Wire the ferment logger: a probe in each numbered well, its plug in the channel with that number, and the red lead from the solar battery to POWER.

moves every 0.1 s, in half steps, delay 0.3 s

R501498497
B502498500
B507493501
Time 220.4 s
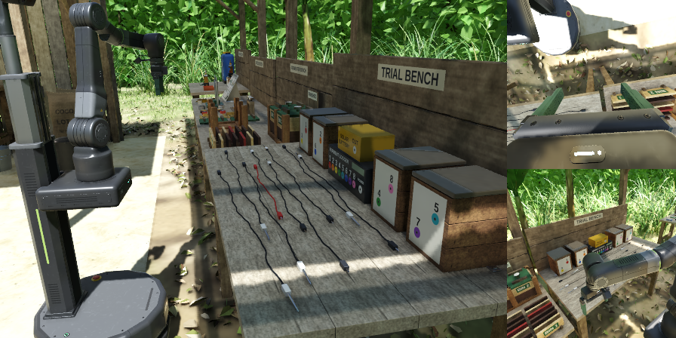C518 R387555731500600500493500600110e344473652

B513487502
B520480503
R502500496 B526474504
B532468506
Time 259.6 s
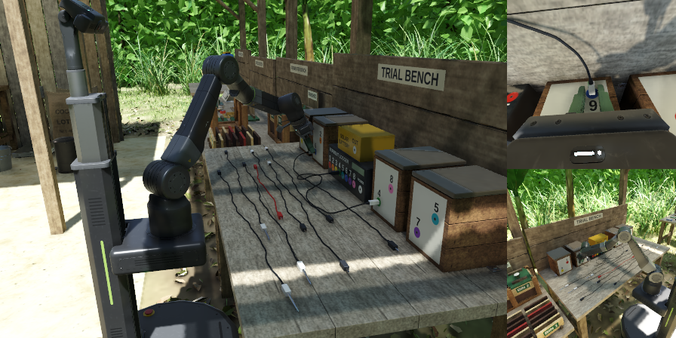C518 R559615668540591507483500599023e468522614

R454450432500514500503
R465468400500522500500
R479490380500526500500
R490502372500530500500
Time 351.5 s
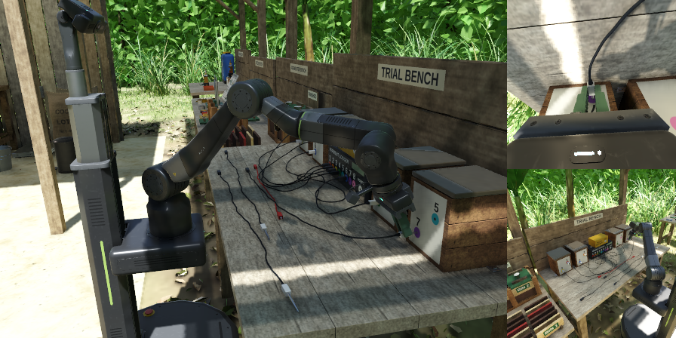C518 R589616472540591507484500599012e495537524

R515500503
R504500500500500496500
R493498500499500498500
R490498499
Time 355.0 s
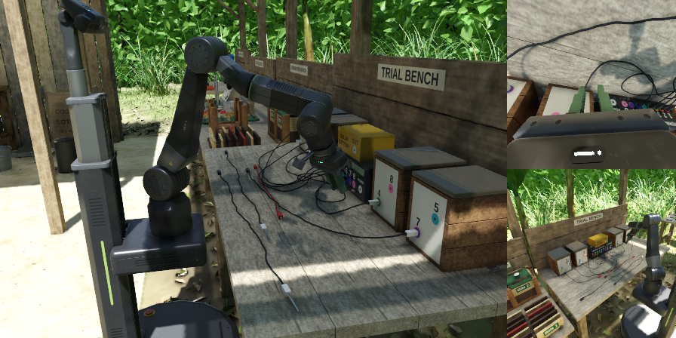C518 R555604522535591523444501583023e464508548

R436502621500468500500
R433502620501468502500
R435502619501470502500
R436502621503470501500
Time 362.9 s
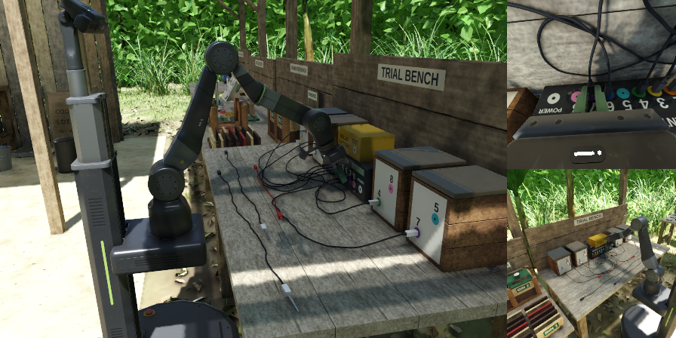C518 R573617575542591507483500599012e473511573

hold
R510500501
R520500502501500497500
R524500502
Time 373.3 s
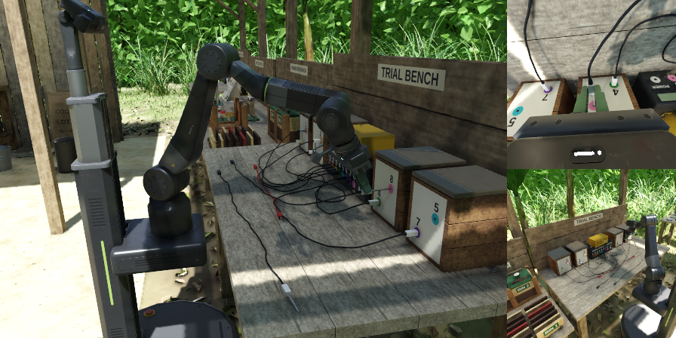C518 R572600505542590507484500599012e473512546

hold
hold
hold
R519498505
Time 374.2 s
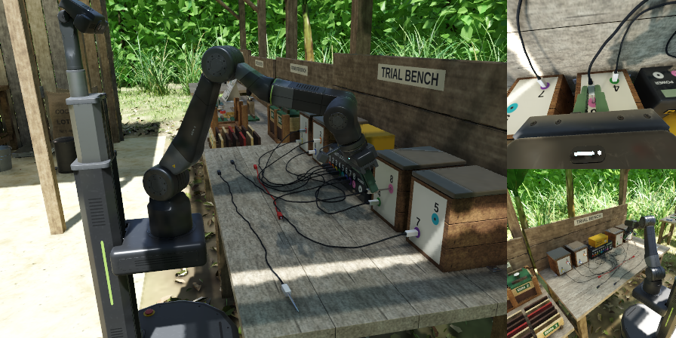C518 R578600506542591507483500599012e477515545

R539500507
R531500505501500490500
R521500504
hold
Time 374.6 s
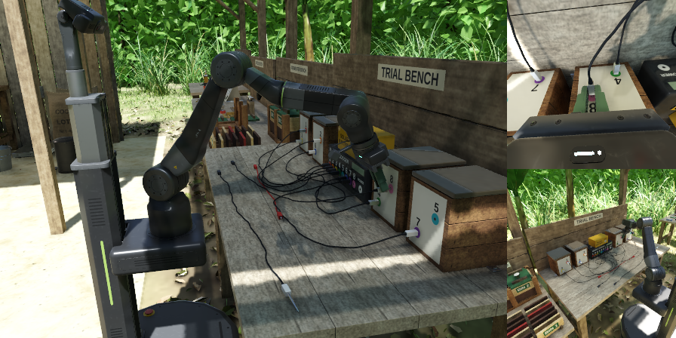C518 R585600507540591507483500599012e483519545

R505498501500500496500
R496498500499500498500
R493496500
hold
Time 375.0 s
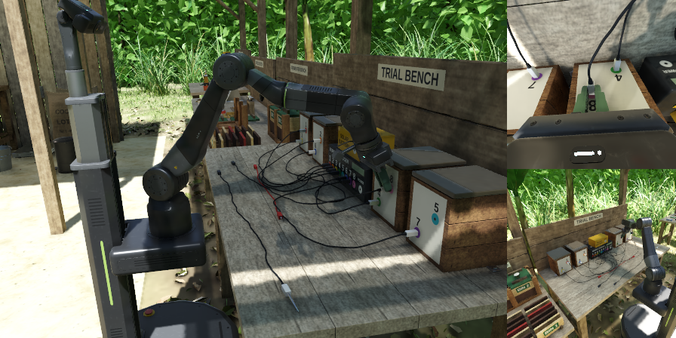C518 R587600508541591508483499599012e484520545

hold
R494496501501500497511
hold
hold
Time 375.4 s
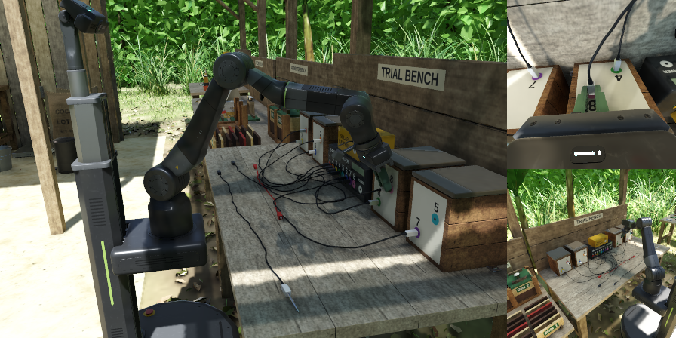C518 R587600508541591507483500599012e483519545

R496496500
R496494500500500500500
R491488501
R478472499
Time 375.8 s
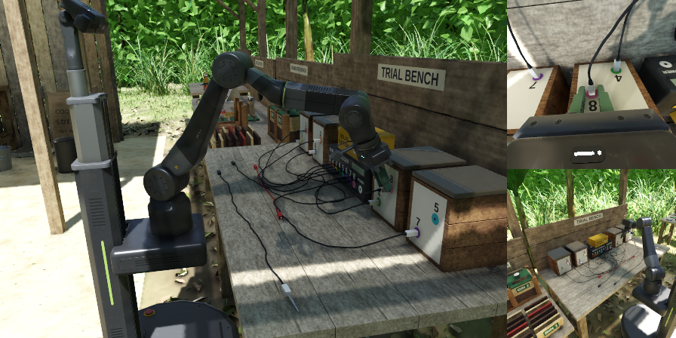C518 R586599507542591507484500599023e483519545

R466452497
R449444511500496500500
R434452541500488500500
R427470570500480500500
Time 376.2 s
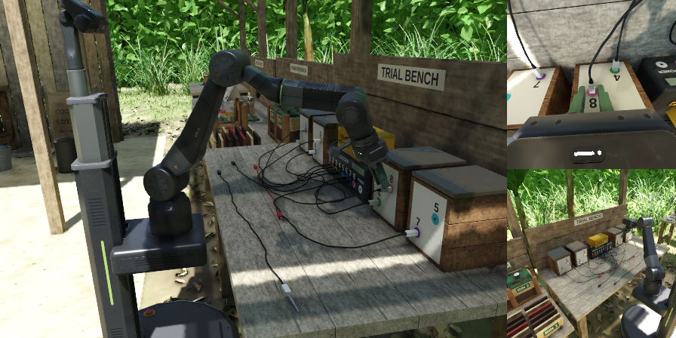C518 R583595507542591507484500599023e481517545

R428492595500472500500
R432508609500468500500
R431514612500468500500
R430514610500470500500
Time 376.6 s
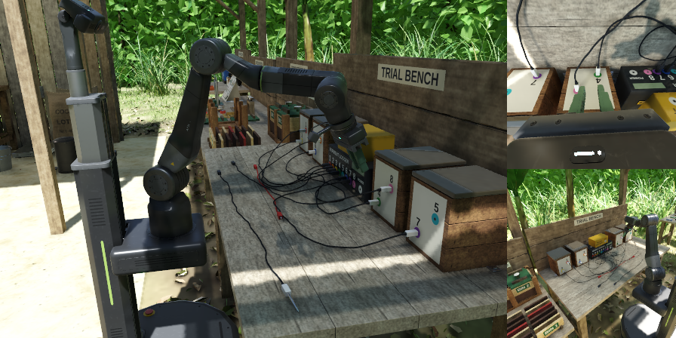C518 R569587517541590512473500596023e467509550

R430512610500468500500
R433512611501468502500
R432512609501468502500
R432512609500468500500
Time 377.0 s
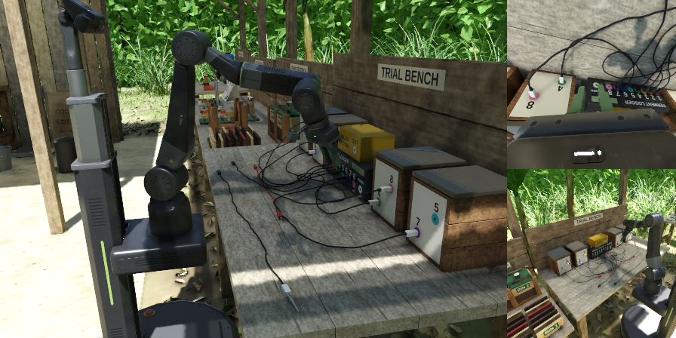C518 R554590541537590521451500587023e453503558

R430512610500468500500
R430514610501468502500
R430514610501468502500
R432512609501470502500
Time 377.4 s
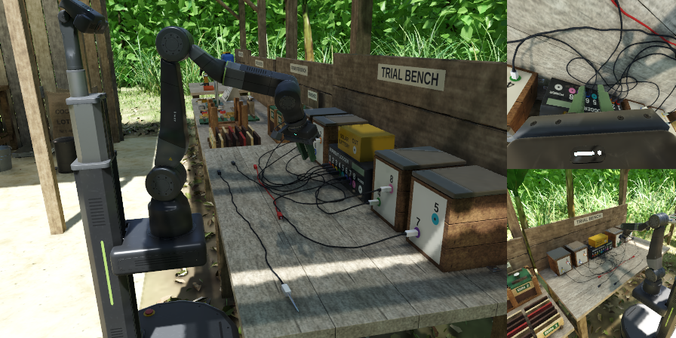C518 R539593565532590529432501573023e440500564

R432512609500470500500
R432512609500468500500
R432514609501468502500
R432514609503468501500
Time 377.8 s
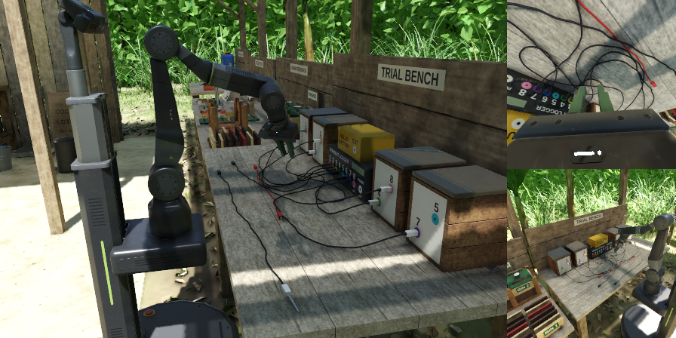C518 R524596589523591535417500555023e430499565

R432514609503468501500
R432512609501468502500
R432512609501468502500
R432512609502468499500
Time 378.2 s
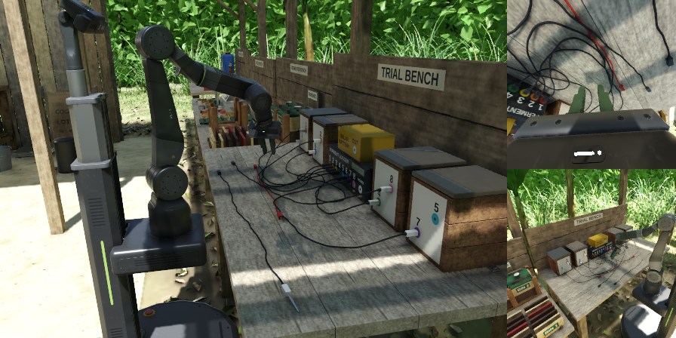C518 R509600612515591540406500534023e424498565

R432514609502468499500
R432514609501470502500
R432512609501470502500
R432512607501468502500
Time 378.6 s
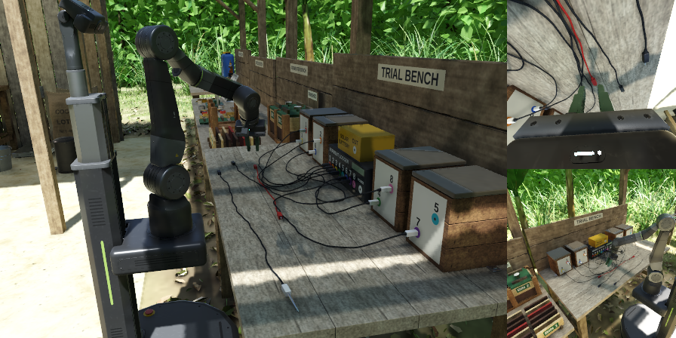C518 R493603636505591542401501510023e426499567

R435514603501470502500
R446522590503474501500
R460532567503480501500
R476536542501488502500
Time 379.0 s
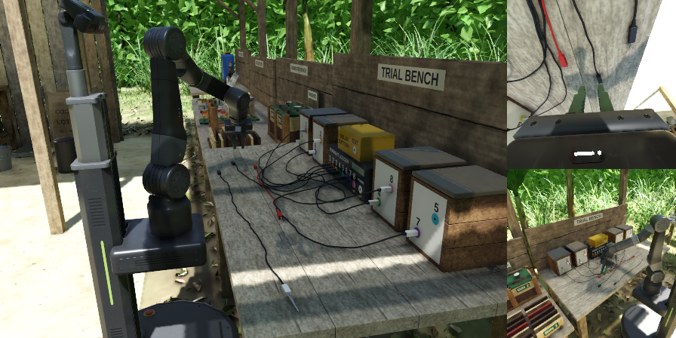C518 R478606659495591541401500487023e430499576

R488530519
R498518504
hold
R502500499
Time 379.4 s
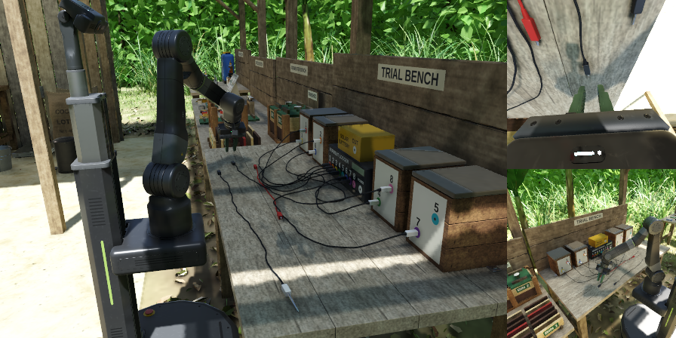C518 R470613671489591540403500474023e433501587

hold
hold
R502504496500496500500
R506512494500494500500
R512524493502490499500
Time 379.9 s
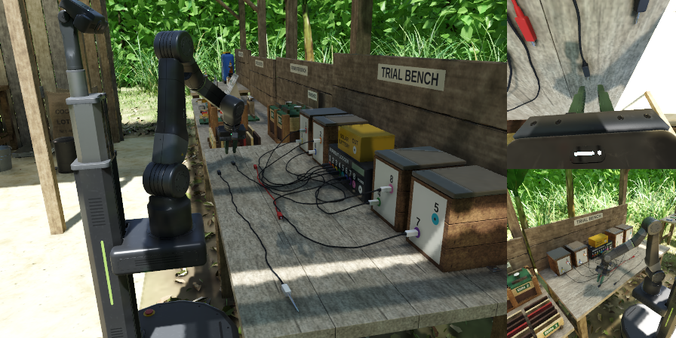C518 R470614672489591541403500475023e434502589

R513532490502488499500
R509536492500492500500
R504534495500496500500
R501526497
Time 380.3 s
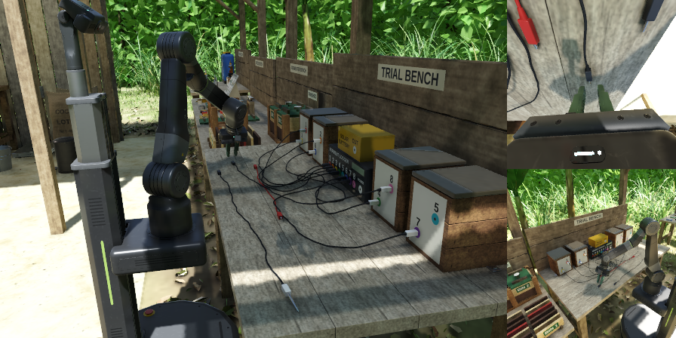C518 R472618671487591540405500469023e436503591

R499516498
R499508498
hold
hold
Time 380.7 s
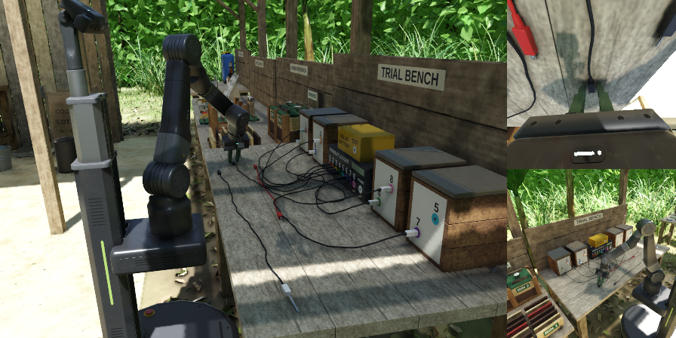C518 R473625670486590540406500466023e439505596

R501498497500500500477
hold
hold
R499500498
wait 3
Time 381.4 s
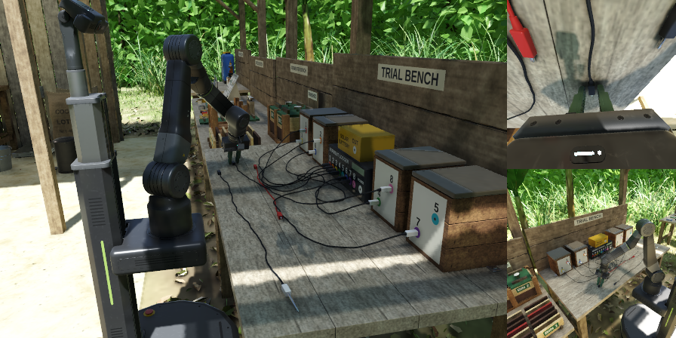C518 R473626670486591540406500466023e440505597

hold
R500488496
R500474493
R504452486
R509436476500504500500
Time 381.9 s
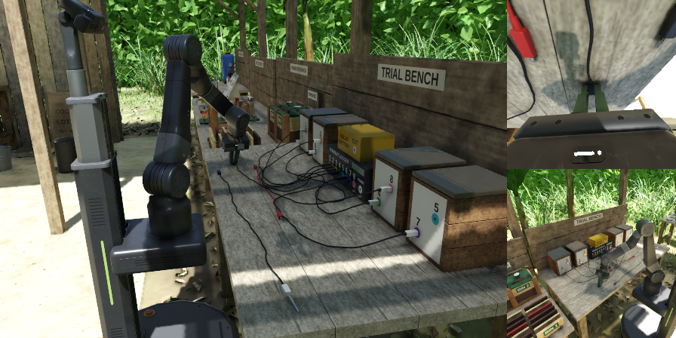C518 R473626670486591540406500466012e440505597

R528428456500516500500
R550432434500528500500
R568450414500538500500
R580470403500546500500
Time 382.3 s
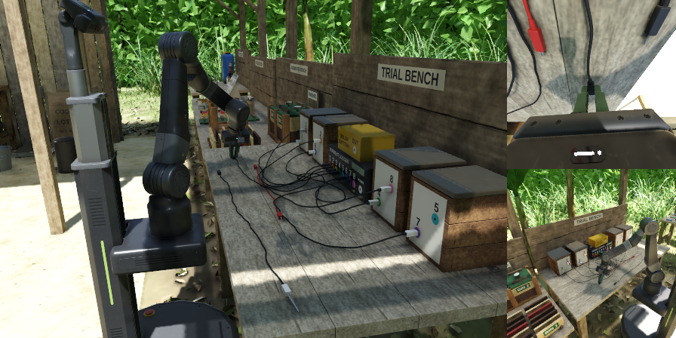C518 R474616667486591540406500467012e436502589

R585482400500552500500
R588488398497552499500
R587494396497552499500
R587498396499552498500
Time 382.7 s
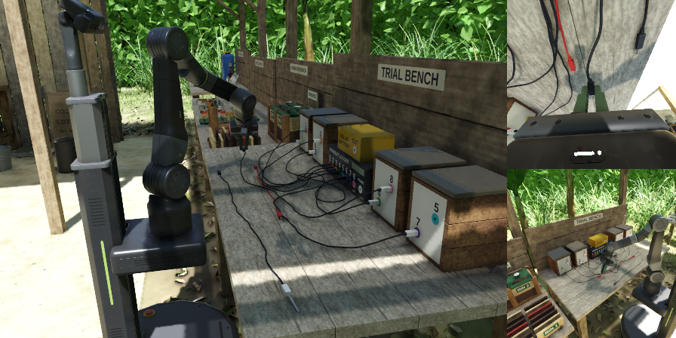C518 R485606653495590543401500489012e431499575

R587498396499552498500
R589500395499552498500
R588502393500552500500
R588504393500554500500
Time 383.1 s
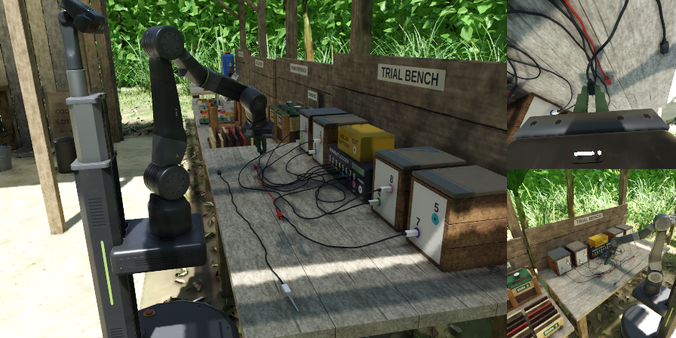C518 R507603628513590541405499532012e429499569

R588506393497554499500
R586508394497552499500
R586512394499552498500
R585518392499552498500
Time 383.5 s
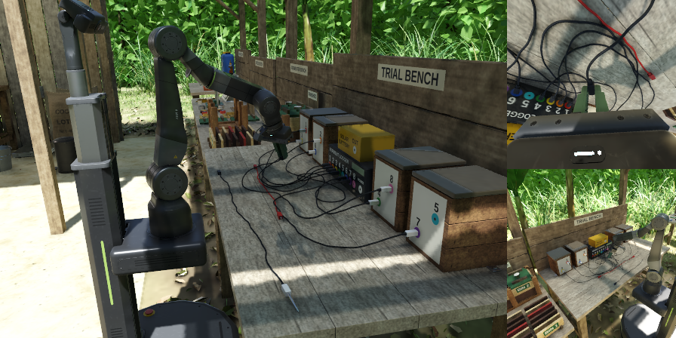C518 R526604605527590533425499566012e434499569

R584524398499548498500
R581530409499544498500
R574534429499536498500
R568534454499526498500
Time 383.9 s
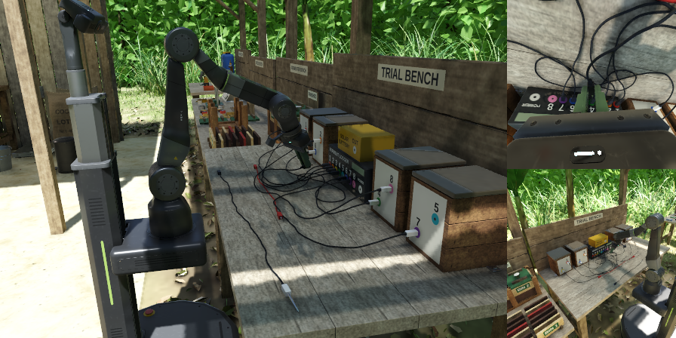C518 R544606582538591519455499590012e445501569

R559528477499514498500
R551522496499506498500
R544516504
R537514508
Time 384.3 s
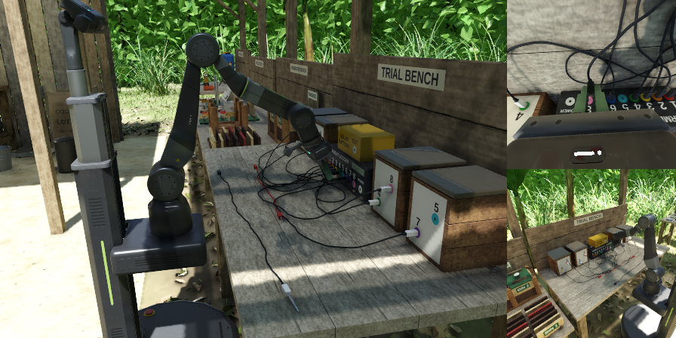C518 R561613567542590509481500598012e461506569

R527508507
R519502505
R515498503
R513498502
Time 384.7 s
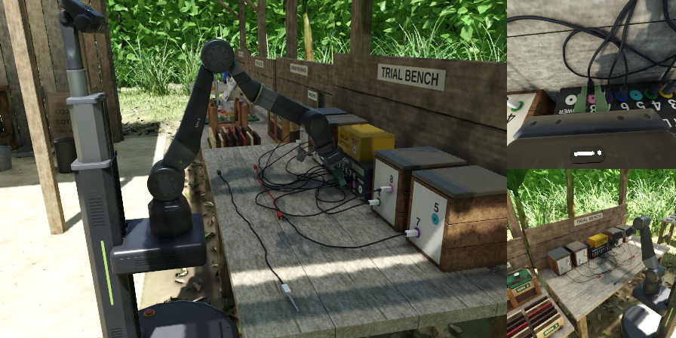C518 R570617566542590507484500599012e471510570

hold
hold
hold
R511498503
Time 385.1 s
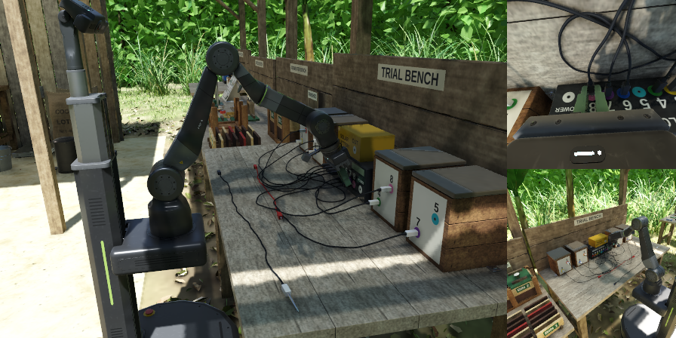C518 R574617567542590507484500599012e474512570

R521498504501500497500
R524500505
R524500505501500495500
R523500503
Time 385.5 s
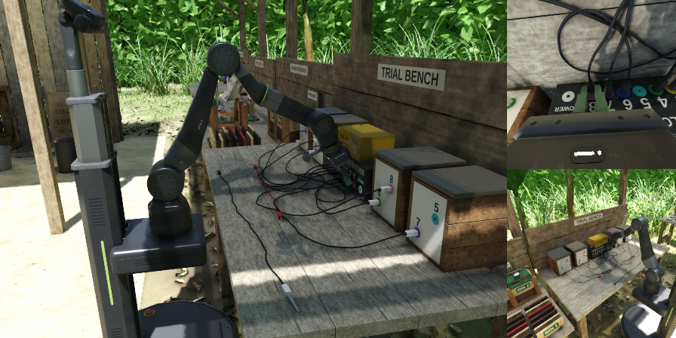C518 R575617567542591507484500599012e475512570

R521500504
R510498501500500496500
R498498501499500498500
R496498500
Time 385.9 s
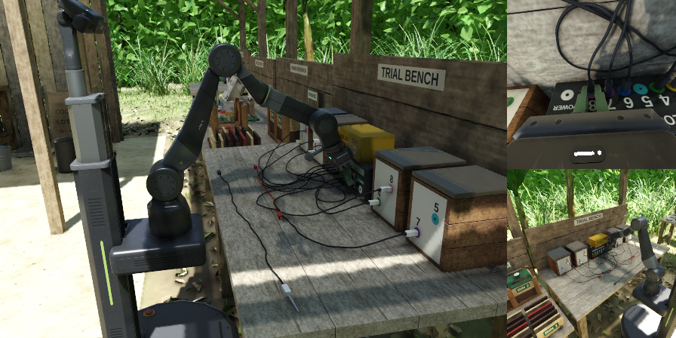C518 R576617568541591507484500599012e476513571

hold
hold
hold
hold
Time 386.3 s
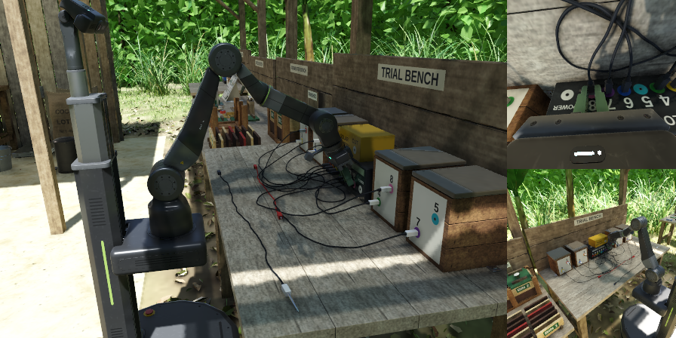C518 R576617568541591507484500599012e475512571

R496498500
R494496501
hold
hold
R497498499
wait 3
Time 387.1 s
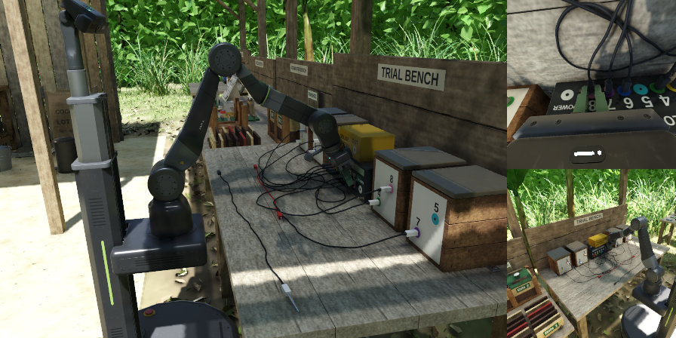C518 R576617568542591507484500599012e475512571

R498498501
hold
hold
hold
R497498499500500500511
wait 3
R497496499
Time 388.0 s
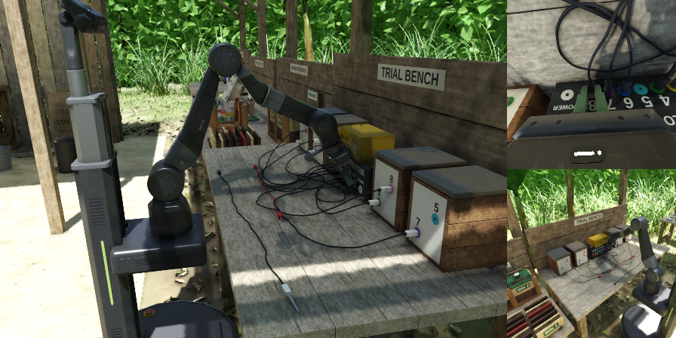C518 R576617568542591507484500599012e475512571

R490488499
R480478498
R467460496
R455448487500502500500
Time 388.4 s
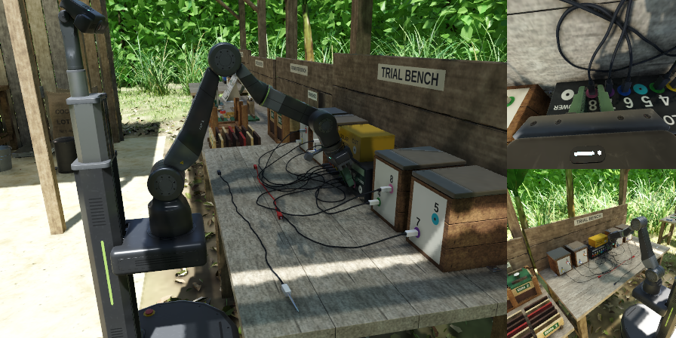C518 R576617568542591507484500599023e475512571

R445446458500512500500
R441456426500522500500
R443476399500532500500
R446496383500538500500
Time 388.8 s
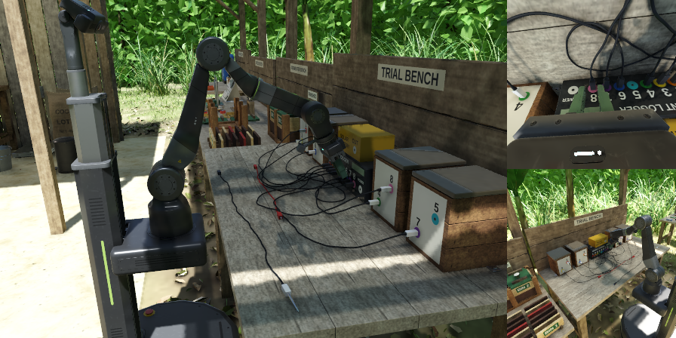C518 R568608565542591506486500599023e466508569

R449504377500542500500
R449504377500542500500
R449502377498542501500
R448502375498542501500
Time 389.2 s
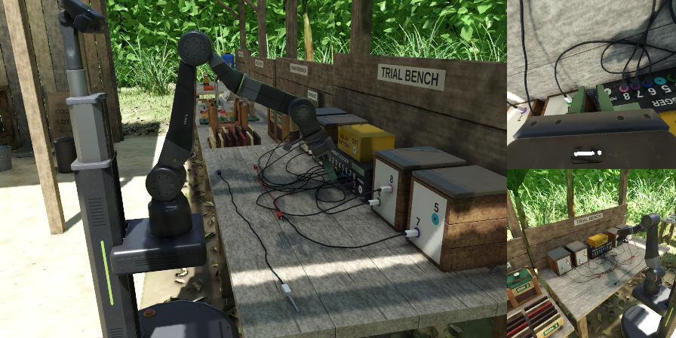C518 R556604542542590496510500599023e455503564

R448504375500542500500
R446504376500542500500
R447504378498542501500
R447504378498542501500
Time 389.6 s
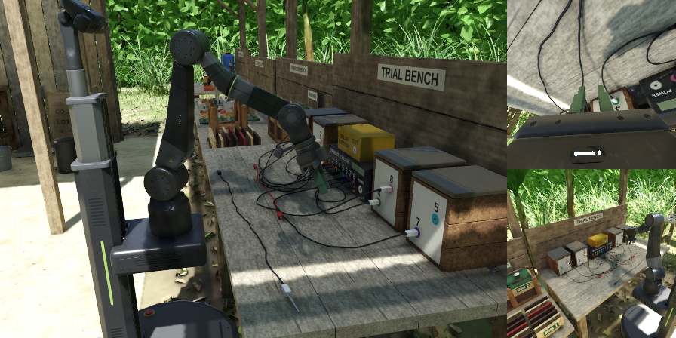C518 R546605515539591483540499591023e452503558

R446504376498542501500
R446502376498542501500
R447502378498542501500
R447502378498542501500
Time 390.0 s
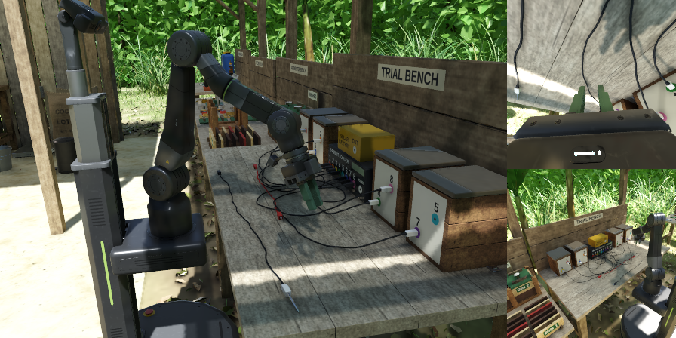C518 R534606489532591472567499575023e452503552

R446504376498542501500
R447504378500542500500
R448504382500540500500
R451506392498538501500
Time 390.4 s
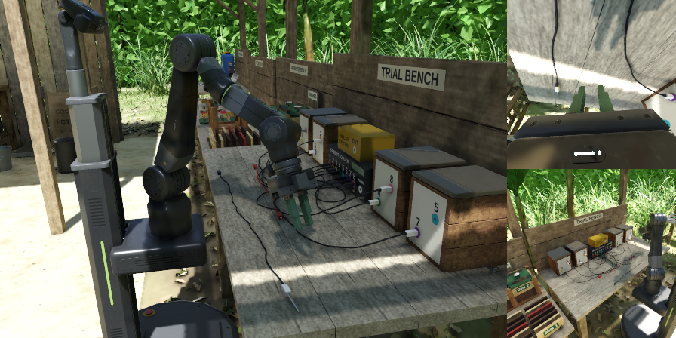C518 R523606462521591464586500551023e455506542

R460520415498530501500
R472532440497522499500
R486532469497512499500
R495522491
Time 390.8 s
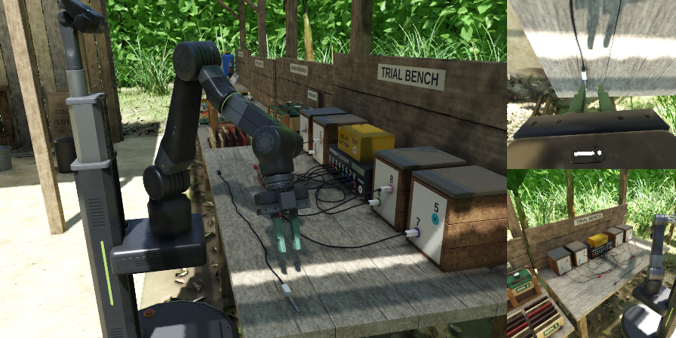C518 R512608438510591460597500524023e459511530

R497510499
hold
hold
hold
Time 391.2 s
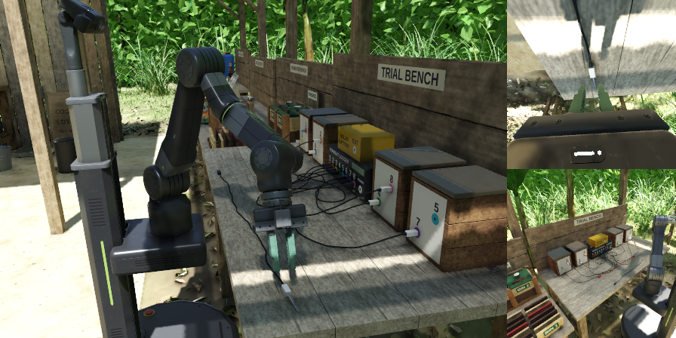C518 R510614431507591458599500517023e462515523

hold
hold
R502498503
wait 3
R499506503
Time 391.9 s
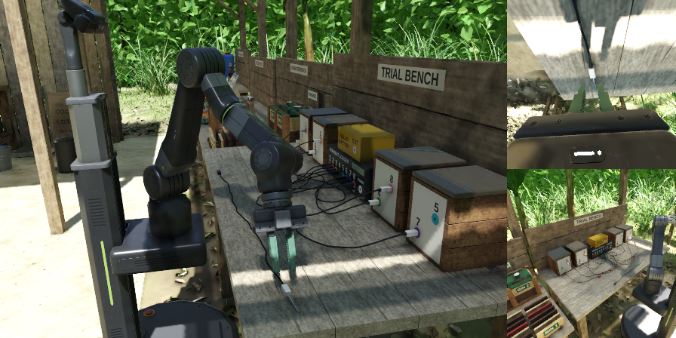C518 R510614432507591458599500517023e463515523

R499512503500498500500
R501524502500494500500
R502532503500492500500
R502536503500492500500
R499534503
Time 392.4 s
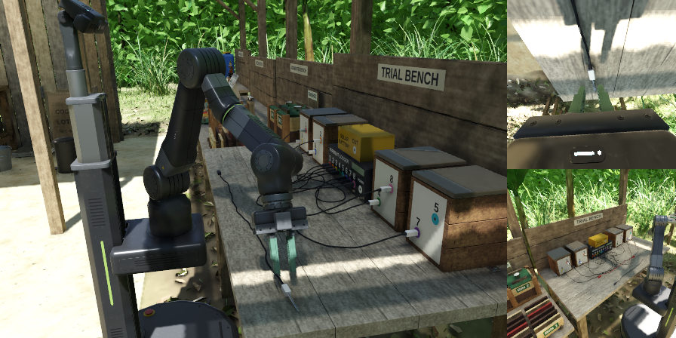C518 R510616432507591458598500517023e463515523

R498526501
R498514501
R498506501
hold
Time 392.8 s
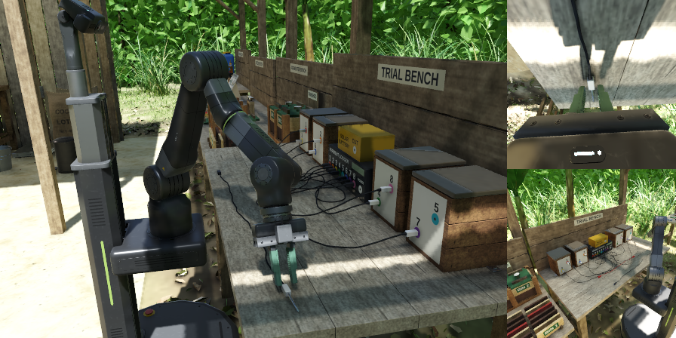C518 R511624432509591459598500522023e465517520

hold
R499498503500500500477
hold
hold
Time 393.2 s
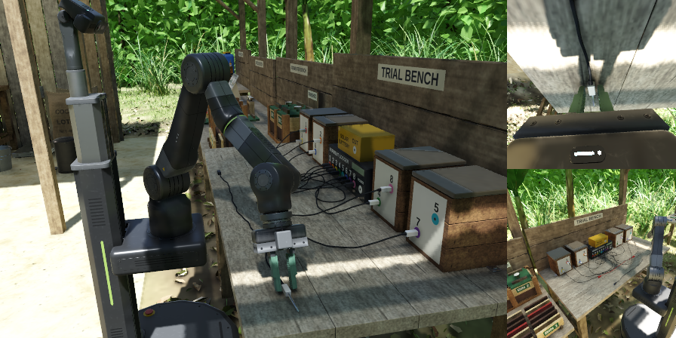C518 R511626432509591459598500522023e466518519

hold
hold
hold
hold
hold
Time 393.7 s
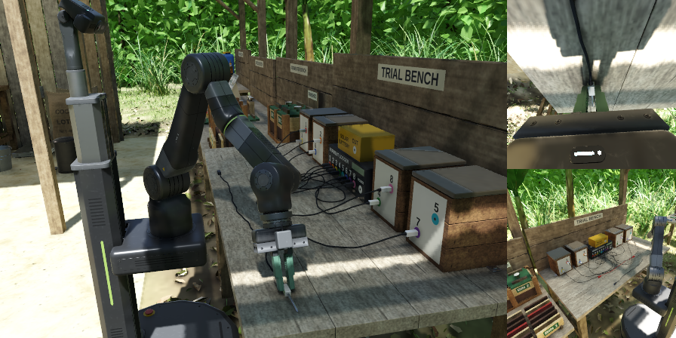C518 R511626432509591459598500522012e466518519

R499488503
R499474505
R500452512500496500500
R507434517500492500500
R529428522500476500500
R553432527500456500500
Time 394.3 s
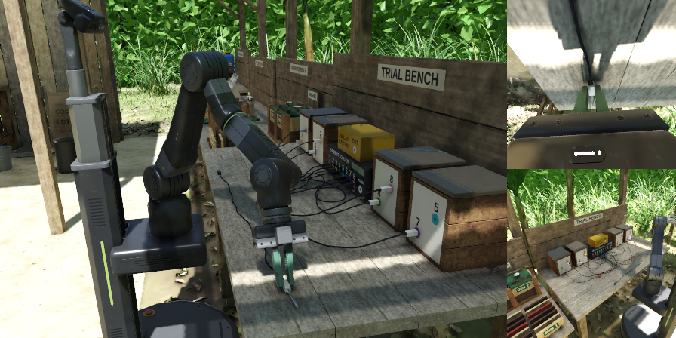C518 R511622433509591459597500523012e465517520

R572446528500444500500
R578464526500440500500
R580476523500438500500
R579476524500438500500
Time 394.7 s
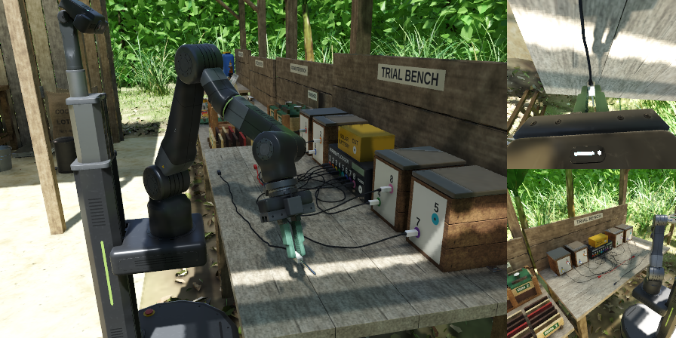C518 R519608437519591462589500545012e461513527

R579476524500438500500
R578476526501438497500
R578478526502436499500
R575476526500438500500
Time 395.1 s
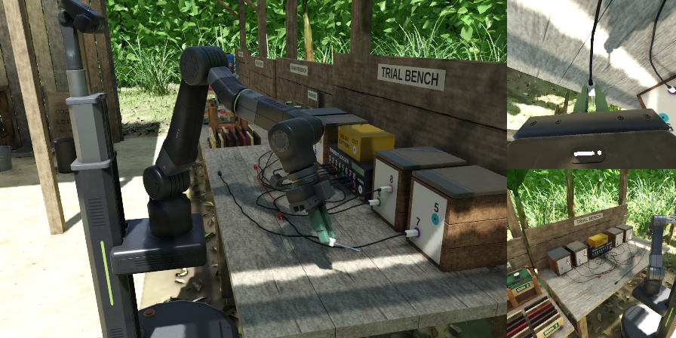C518 R536602443533591475560500580012e464514527

R577480525499440498500
R577482525499442498500
R574490524500452500500
R569498522500466500500
